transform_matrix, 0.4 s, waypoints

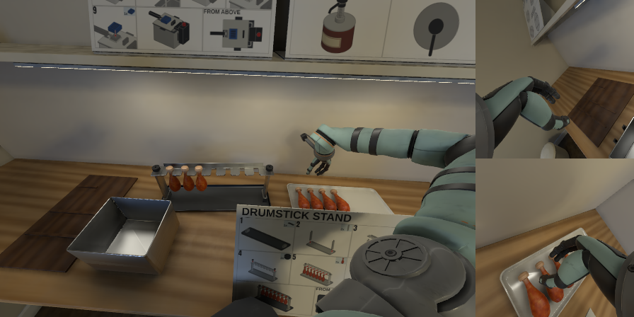R 380 -552 1015, 14 23 -96, -17 -95 -25, 38, tips 13 14 105, 20 64 105, 5 65 105. L 462 274 1287, 25 3 -97, -71 -68 -20, 36, tips 13 -15 104, 20 -64 105, 5 -64 105. Base. Head -27 36. Camera 97 -41 1468, 69 -37 -62, -45 -89 2
right matrix: 0.975 -0.171 0.140 0.380 -0.201 -0.952 0.233 -0.552 0.094 -0.255 -0.962 1.015; gripper: 0.038; thumb: 0.013 0.014 0.105; index: 0.020 0.064 0.105; middle: 0.005 0.065 0.105
left matrix: 0.662 -0.707 0.251 0.462 -0.734 -0.678 0.025 0.274 0.153 -0.201 -0.968 1.287; gripper: 0.036; thumb: 0.013 -0.015 0.104; index: 0.020 -0.064 0.105; middle: 0.005 -0.064 0.105
base: 0.000 0.000 0.000
head: -0.470 0.627

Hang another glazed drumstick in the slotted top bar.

right matrix: 0.854 -0.481 -0.198 0.280 -0.462 -0.877 0.135 -0.633 -0.238 -0.024 -0.971 0.980; index: 0.020 0.065 0.105
left matrix: 0.662 -0.706 0.252 0.462 -0.734 -0.678 0.025 0.273 0.153 -0.201 -0.968 1.287; middle: 0.005 -0.063 0.105
